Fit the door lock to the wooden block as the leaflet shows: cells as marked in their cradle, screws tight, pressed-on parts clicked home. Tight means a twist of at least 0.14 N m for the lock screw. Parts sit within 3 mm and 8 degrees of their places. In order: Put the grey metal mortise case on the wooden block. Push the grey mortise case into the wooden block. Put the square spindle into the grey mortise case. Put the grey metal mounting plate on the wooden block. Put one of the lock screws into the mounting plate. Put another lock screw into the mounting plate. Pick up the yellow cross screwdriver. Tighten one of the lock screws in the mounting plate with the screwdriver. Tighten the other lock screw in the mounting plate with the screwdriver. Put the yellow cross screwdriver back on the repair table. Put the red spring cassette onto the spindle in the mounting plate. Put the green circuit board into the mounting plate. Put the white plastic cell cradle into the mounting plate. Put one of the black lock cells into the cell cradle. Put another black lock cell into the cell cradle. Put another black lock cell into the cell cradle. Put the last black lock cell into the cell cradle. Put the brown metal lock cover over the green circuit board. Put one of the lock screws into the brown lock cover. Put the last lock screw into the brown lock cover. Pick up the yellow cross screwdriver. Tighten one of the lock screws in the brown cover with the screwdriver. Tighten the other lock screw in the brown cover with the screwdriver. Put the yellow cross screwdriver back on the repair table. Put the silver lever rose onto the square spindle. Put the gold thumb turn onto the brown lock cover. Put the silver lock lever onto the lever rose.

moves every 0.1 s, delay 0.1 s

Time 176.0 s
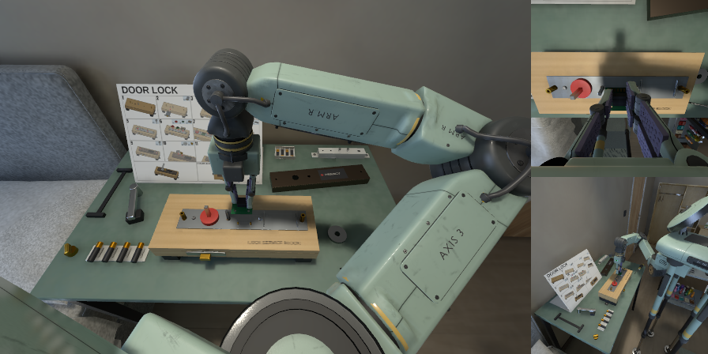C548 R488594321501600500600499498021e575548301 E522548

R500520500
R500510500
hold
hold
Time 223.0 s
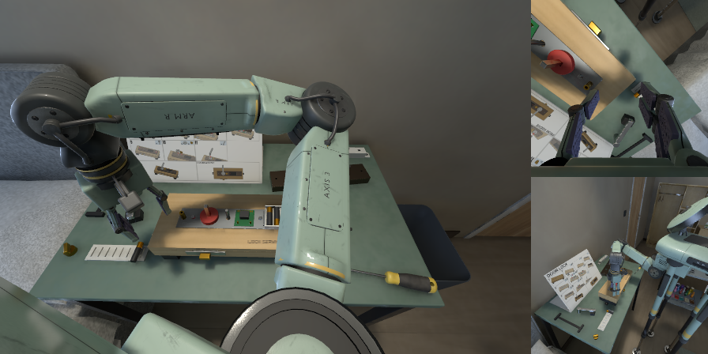C548 R431595307501600499449499414064e518552334 E522548

R455516495501458502500e456503503
R461522496500464502500e462513503
R473527498500475501500
R484530499500485501500
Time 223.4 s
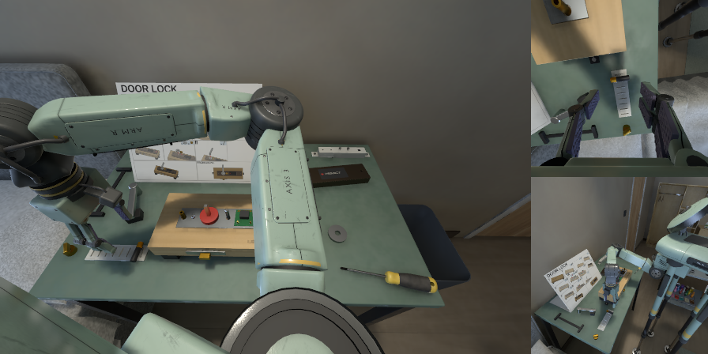C548 R417604306501600499492499400064e501556336 E522548

R493526500501494501500
R498521500501498501500
R500511501
R501504501
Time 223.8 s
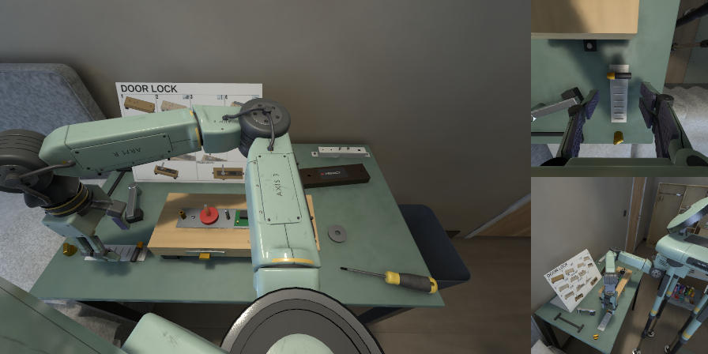C548 R415613306500600500498500400064e500561337 E522548

hold
R500500500
R500501500
R504505500
R507511500
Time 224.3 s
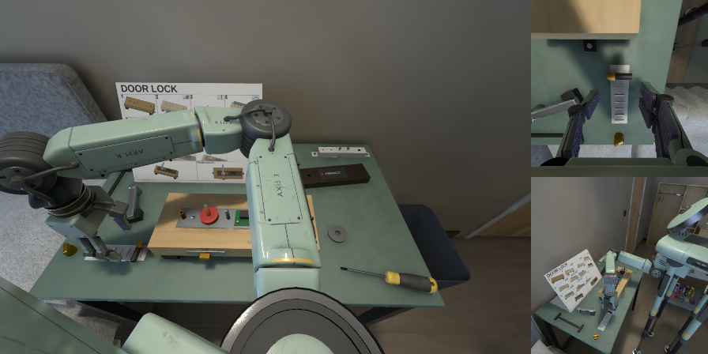C548 R416613306500600500497500400064e500561337 E522548

R506517500
R504522500
R502520500
R501515500
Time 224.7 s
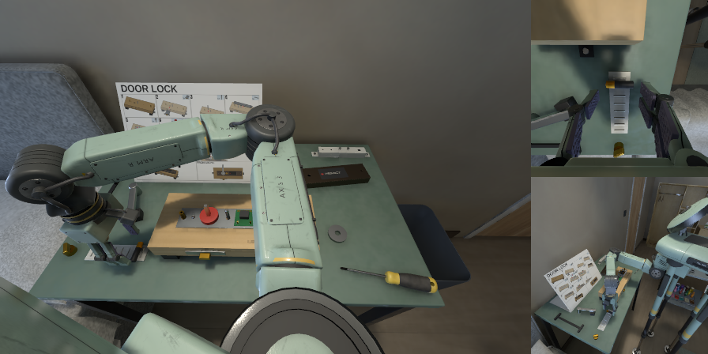C548 R418621306500600500497500400064e502565338 E522548

R500509500
R500503500
hold
R500500500500500500460
